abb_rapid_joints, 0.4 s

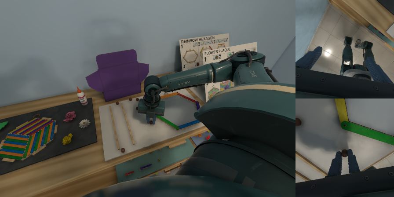R joints 74 73 -95 120 -104 75 -80, 359 -311 43, 0 1 -100, -77 -64 -1, 16. L joints -13 127 45 132 -45 85 -121, 275 220 331, 0 0 -100, 0 -100 0, 110. Torso joints 410. Base. Head -41 42. Camera 92 -55 524, 56 -49 -67, -66 -75 0
T_ROB_R: MoveAbsJ [74.0,72.8,-94.8,120.1,-104.4,74.8,-80.2], vmax, fine, tool0;
T_ROB_R: g_MoveTo 15.6;
T_ROB_L: MoveAbsJ [-13.0,126.6,45.5,131.8,-45.3,84.8,-121.2], vmax, fine, tool0;
T_ROB_L: g_MoveTo 110.0;
Set_torso [409.5];
Set_base [0.0,0.0,0.0];
Set_head [-41.3,42.2];

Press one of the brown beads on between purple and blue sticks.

T_ROB_R: MoveAbsJ [74.5,86.6,-93.2,124.8,-101.6,75.3,-91.3], vmax, fine, tool0;
T_ROB_R: g_MoveTo 0.0;
Set_base [-0.1,0.0,0.0];
